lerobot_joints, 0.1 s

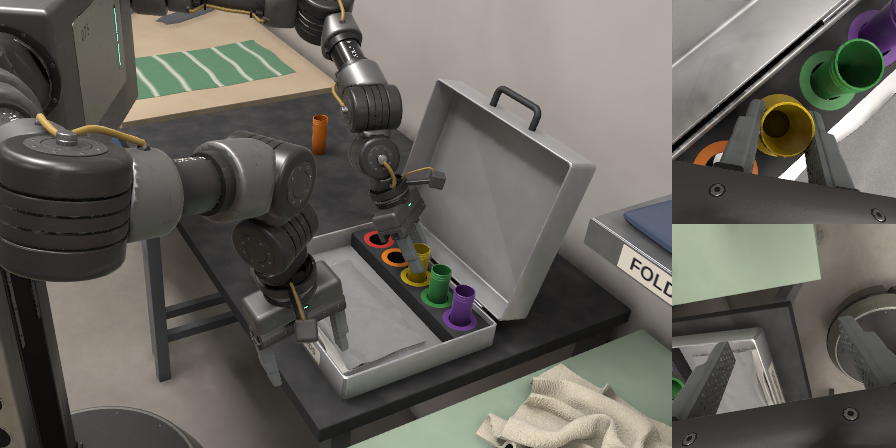R joints 113 59 -122 123 -62 -3 30, 466 -358 193, 19 11 -97, -84 -50 -23, 85. L joints 86 7 -114 79 -45 -22 -43, 645 26 76, 46 -18 -87, -38 -93 -1, 32. Torso joints 801. Base. Camera 486 -1074 863, 1 84 -55, 100 3 6
{"right_j1.pos": 112.9, "right_j2.pos": 58.9, "right_j3.pos": -122.0, "right_j4.pos": 122.9, "right_j5.pos": -62.4, "right_j6.pos": -3.5, "right_j7.pos": 30.4, "right_grip.pos": 77, "left_j1.pos": 86.1, "left_j2.pos": 7.4, "left_j3.pos": -114.3, "left_j4.pos": 79.4, "left_j5.pos": -45.2, "left_j6.pos": -22.4, "left_j7.pos": -43.2, "left_grip.pos": 29, "t1.pos": 800.6, "forward.pos": 0.0, "left.pos": 0.0, "turn_left.pos": 0.0}

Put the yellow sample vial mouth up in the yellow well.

{"right_j1.pos": 112.9, "right_j2.pos": 58.9, "right_j3.pos": -122.0, "right_j4.pos": 122.9, "right_j5.pos": -62.4, "right_j6.pos": -3.4, "right_j7.pos": 30.4, "right_grip.pos": 77, "left_j1.pos": 86.1, "left_j2.pos": 7.5, "left_j3.pos": -114.3, "left_j4.pos": 79.6, "left_j5.pos": -45.3, "left_j6.pos": -22.5, "left_j7.pos": -43.1, "left_grip.pos": 42, "t1.pos": 800.6, "forward.pos": 0.0, "left.pos": 0.0, "turn_left.pos": 0.0}
